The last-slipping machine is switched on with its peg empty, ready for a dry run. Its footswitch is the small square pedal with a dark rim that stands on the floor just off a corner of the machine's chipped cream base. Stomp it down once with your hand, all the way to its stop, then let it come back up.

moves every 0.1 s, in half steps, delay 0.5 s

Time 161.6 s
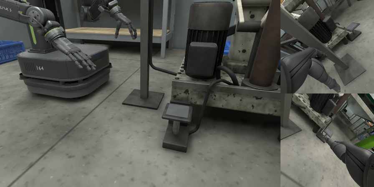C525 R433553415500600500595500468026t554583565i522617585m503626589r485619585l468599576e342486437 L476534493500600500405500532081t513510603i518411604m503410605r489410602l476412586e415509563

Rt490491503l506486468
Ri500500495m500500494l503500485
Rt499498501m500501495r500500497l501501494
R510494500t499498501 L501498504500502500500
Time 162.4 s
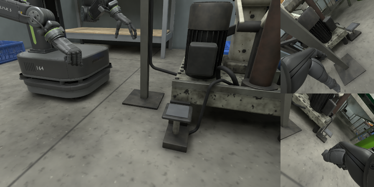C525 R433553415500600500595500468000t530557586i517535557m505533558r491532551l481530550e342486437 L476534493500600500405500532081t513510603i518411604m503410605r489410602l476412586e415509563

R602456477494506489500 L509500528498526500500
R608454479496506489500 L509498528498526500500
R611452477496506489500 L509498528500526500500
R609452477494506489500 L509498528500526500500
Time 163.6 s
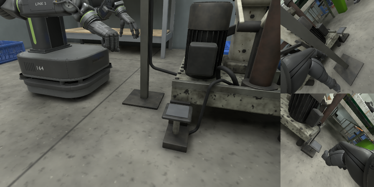C525 R470538406512599494591486461000t529555586i517535554m505534554r491531549l482531546e373496434 L479534502500600500420500560081t513510603i518411604m503410605r489410602l476412586e427509582

R609452477494506489500 L509500528498526500500
R604454478494506489500 L511498529498526500500
R600458479494506489500 L511498529500526500500
R585464482494506489500 L507498526500524502500
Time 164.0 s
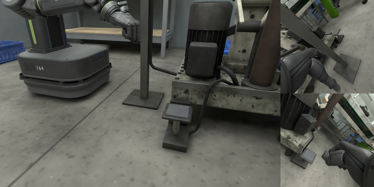C525 R489531402518598491589480459000t529555586i517535554m505534554r491531549l482531546e391496433 L480534507500600500430500572081t513510603i518411604m503410605r489410602l476412586e434507591

R568470487496504491500 L506500522500520502500
R542480492 L503498515
R523488496499502496500 L502498509500506500500
hold
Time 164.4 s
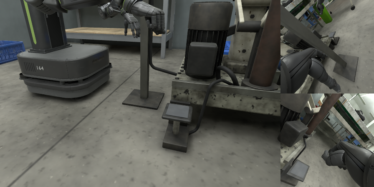C525 R509523397524596487586473456000t529555586i517535554m505534554r491531549l482531546e409491435 L482534512501600500443500582081t513510603i518411604m503410605r489410602l476412586e438504598

hold
hold
hold
hold
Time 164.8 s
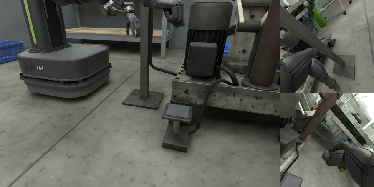C525 R524517394529594484583467455000t529555586i517535554m505534554r491531549l482531546e421485436 L484534516500600500455500589081t513510603i518411604m503410605r489410602l476412586e441500603

hold
R498498500
hold
hold
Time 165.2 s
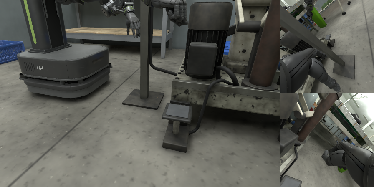C525 R525516394530594484582466454000t529555586i517535554m505534554r491531549l482531546e422484437 L484534517500600500456500590081t513510603i518411604m503410605r489410602l476412586e442500604

R498498502
hold
hold
hold
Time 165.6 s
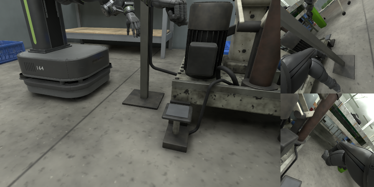C525 R525516394530594484582466454000t529555586i517535554m505534554r491531549l482531546e422484437 L484534517500600500456500590081t513510603i518411604m503410605r489410602l476412586e442500604

R498500500 L500502500
R498506500e500508498 L500508500e502508500
R498516500e500518498 L500518500e502518500
R500528500e502530500 L500528502e502530500
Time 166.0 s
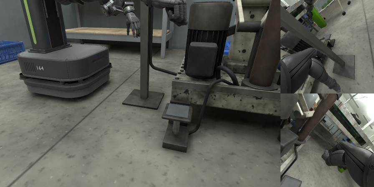C525 R525516394530594484582466454000t529555586i517535554m505534554r491531549l482531546e422484437 L484534517500600500456500590081t513510603i518411604m503410605r489410602l476412586e442500604

R500538500e502540500 L500538500e500542500
R500548502e502548500 L498548500e500550500
R500558502e502554502 L498560500e498554500
R500564502e502554502 L498566502e498554500
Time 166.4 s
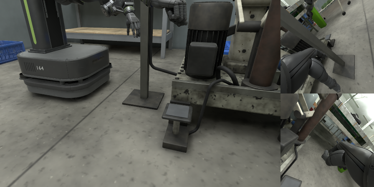C525 R525516393530594484582466454000t529555586i517535554m505534554r491531549l482531546e422484437 L484535517500600500456500590081t513510603i518411604m503410605r489410602l476412586e442500604

R500560500e502554502 L500562502e498554500
R498554500e502554500 L500554500e500554500
R498550500e502554500 L500550500e500554498
R498550502e502552500 L500550500e500554498
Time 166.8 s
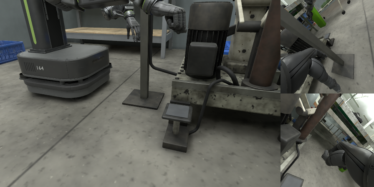C525 R525523393530594484582466454000t529555586i517535554m505534554r491531549l482531546e422491437 L484541517500600500456500590081t513510603i518411604m503410605r489410602l476412586e442507604

R500552502e502552500 L500552500e500552500
R500550502e502552500 L500552500e500552500
R500552500e502552500 L500552500e500552500
R500550500e502552500 L500550500e500552500
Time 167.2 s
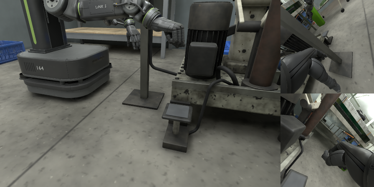C525 R525534393530594484582466454000t529555586i517535554m505534554r491531549l482531546e422500437 L484552517500600500456500590081t513510603i518411604m503410605r489410602l476412586e441516604

R500548500e500552500 L500548500e500552500
R500550500e500552500 L500550500e500552500
R498548500e500552500 L500550500e500552500
R498552500e500552500 L500552500e500552500
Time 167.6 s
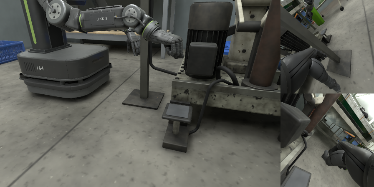C525 R525543394530594484582466454000t529555586i517535554m505534554r491531549l482531546e422509437 L484561517500600500456500590081t513510603i518411604m503410605r489410602l476412586e441525604

R498552502e500552500 L498552500e500552500
R500550502e500552500 L498550500e500552500
R500548500e502552500 L500550502e500552500
R500550500e502552500 L500552502e500552500
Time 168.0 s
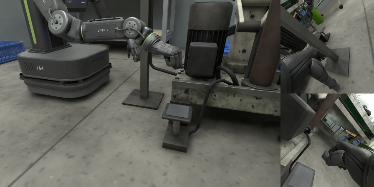C525 R525551394530594484582466454000t529555586i517535554m505534554r491531549l482531546e422518437 L484570517500600500456500590081t513510603i518411604m503410605r489410602l476412586e441534604

R500548500e502552500 L500550500e500552500
R500548500e500552500 L500550500e500552500
R500548500e500552500 L500550500e500552500
R500552500e500552500 L500552500e500552500
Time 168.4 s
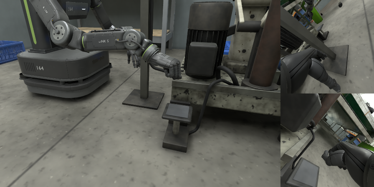C525 R525561394530594484582466454000t529555586i517535554m505534554r491531549l482531546e422527437 L484579516500600500456500590081t513510603i518411604m503410605r489410602l476412586e441543604

R500550500e500552500 L500552500e500552500
R498546500e500552500 L500546500e502552500
R498536502e498550498 L500538500e504550501
R500526502e500538498 L500526500e502538500
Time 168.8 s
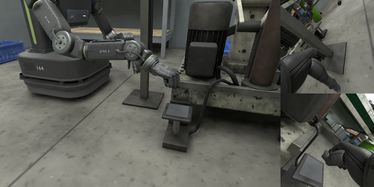C525 R525569394530594484582466454000t529555586i517535554m505534554r491531549l482531546e422536437 L484588517500600500456500590081t513510603i518411604m503410605r489410602l476412586e441552604

R500514500e500522500
R500504500
hold
hold
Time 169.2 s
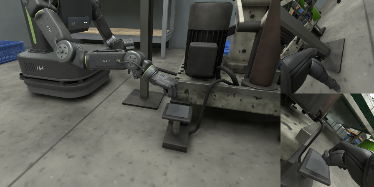C525 R525578393530594484582466454000t529555586i517535554m505534554r491531549l482531546e422545437 L484596517500600500456500590081t513510603i518411604m503410605r489410602l476412586e442561604

R500514500
R500528500
R500544500
R500552500
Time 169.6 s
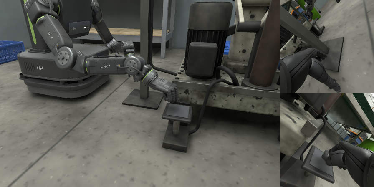C525 R525582394530594484582466454000t529555586i517535554m505534554r491531549l482531546e422550437 L484600517500600500456500590081t513510603i518411604m503410605r489410602l476412586e442566604

R500552502
R500548502
R498548502
R498546500
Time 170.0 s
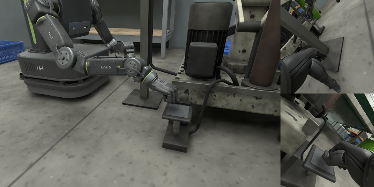C525 R525584393530594484582466454000t529555586i517535554m505534554r491531549l482531546e422550437 L484600517500600500456500590081t513510603i518411604m503410605r489410602l476412586e442566604

R498542500t500497502
R498538500
hold
Rt499495505 L500502500
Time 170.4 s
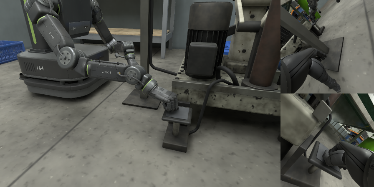C525 R525591394530594484582465454000t529556584i517535553m505534554r491531549l482531546e423550438 L484600517500600500456500590081t513510603i518411604m503410605r489410602l476412586e442566604

Rt498494506
R498528502t498493507
Rt498492508
Rt498491509
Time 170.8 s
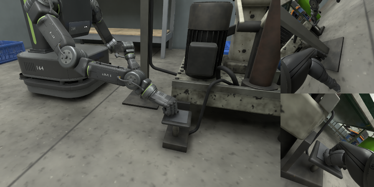C525 R525595393531594484582465454000t530559581i517535553m505534554r491531549l482531546e424550439 L484600517500600500456500590081t513510603i518411604m503410605r489410602l476412586e442566604

Rt497490509
R498522502t497489510
R496510501t497489510
R496492501t497488510
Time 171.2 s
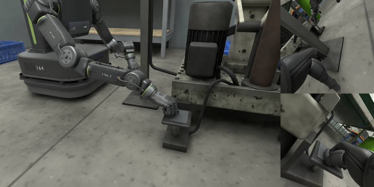C525 R525595393532594484582465455000t529560580i517535553m505534554r491531549l482531546e424550439 L484600517500600500456500590081t513510603i518411604m503410605r489410602l476412586e442566604

R496472501497500504500t497488510
R496452501t497487510
R494434501t498487510
R485418501t498488508
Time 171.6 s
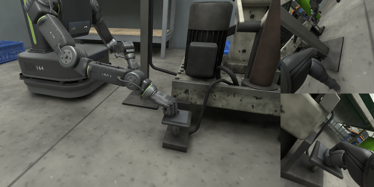C525 R525595394532594484582465455000t529559581i517535553m505534554r491531549l482531546e425550439 L484600517500600500456500590081t513510603i518411604m503410605r489410602l476412586e442566604

R475404505t500495504
R462400509t502506496
R449404512t503509494
R440416515t502509493
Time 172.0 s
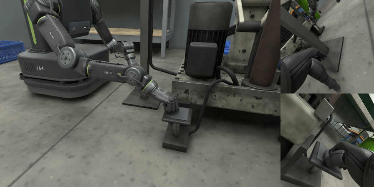C525 R525591394531594484582466454000t528556584i517535553m505534554r491531549l482531546e423550438 L484600517500600500456500590081t513510603i518411604m503410605r489410602l476412586e442566604

R438428514
R444444513
R455458510t500501499
R468474508
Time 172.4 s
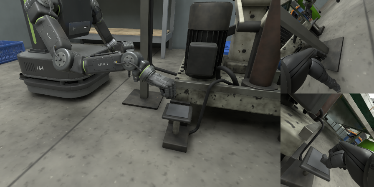C525 R521575394530594483582466455000t527546592i517535553m505534554r491531549l482531546e419552435 L484600517500600500456500590081t513510603i518411604m503410605r489410602l476412586e442566604

R483486505
hold
hold
hold
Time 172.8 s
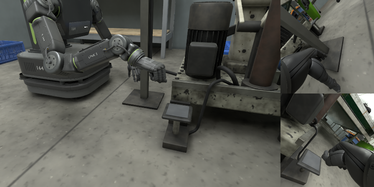C525 R511563397530594483582465455000t529554586i517535553m505534554r491531549l482531546e410554432 L484600517500600500456500590081t513510603i518411604m503410605r489410602l476412586e442566604

hold
Rt499496504i500496510m500499503r500500501
Rt497481515i500500533m500500520r500496509l501498504
Rt494458520i501525550m499522545r499508538l501498521
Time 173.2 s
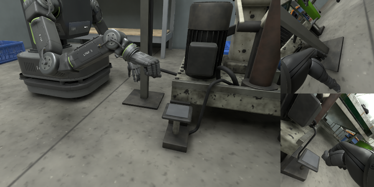C525 R508560398530594483582466455000t529554586i517535553m505534554r491531549l482531546e408554431 L484600517500600500456500590081t513510603i518411604m503410605r489410602l476412586e442566604

Rt489449513i503557540m499550546r497540552l498517541
Rt488456503i501550520r498555541l494550537
Rt489473497i500530500m500532507r499546516l493557518
Rt493486497i499511497m500517500l497538500
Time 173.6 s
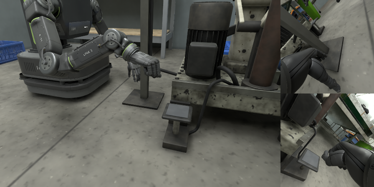C525 R508560398530594483582466455000t529553587i517533555m505534554r491531549l482531546e408554431 L484600517500600500456500590081t513510603i518411604m503410605r489410602l476412586e442566604

Ri499506498r500513498l500515495
Rl501506497
Rl500504498
hold
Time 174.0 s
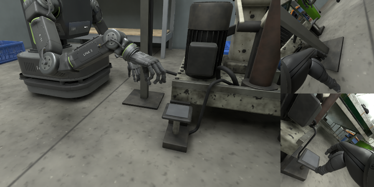C525 R508560398530594483582466455060t520503606i519578607m504573605r489562603l479546588e408554431 L484600517500600500456500590081t513510603i518411604m503410605r489410602l476412586e442566604

hold
hold
hold
hold
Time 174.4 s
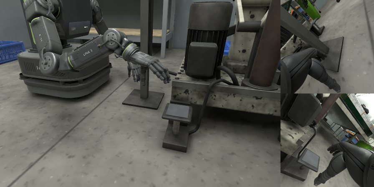C525 R508560398530594483582466455081t513489603i518589604m504589605r489588603l477586587e408554431 L484600517500600500456500590081t513510603i518411604m503410605r489410602l476412586e442566604

hold
hold
hold
hold
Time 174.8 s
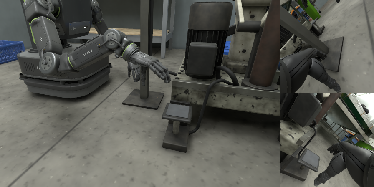C525 R508560398530594483582466455081t513489603i518589604m504590605r489590602l476588586e408554431 L484600517500600500456500590081t513510603i518411604m503410605r489410602l476412586e442566604

hold
hold
hold
hold
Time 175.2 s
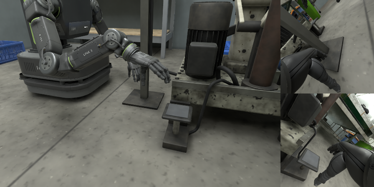C525 R508560398530594483582466455081t513489603i518589604m504590605r489590602l476588586e408554431 L484600517500600500456500590081t513510603i518411604m503410605r489410602l476412586e442566604

hold
hold
hold
hold
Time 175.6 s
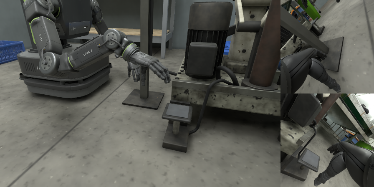C525 R508560398530594483582466455081t513489603i518589604m504590605r489590602l476588586e408554431 L484600517500600500456500590081t513510603i518411604m503410605r489410602l476412586e442566604

done
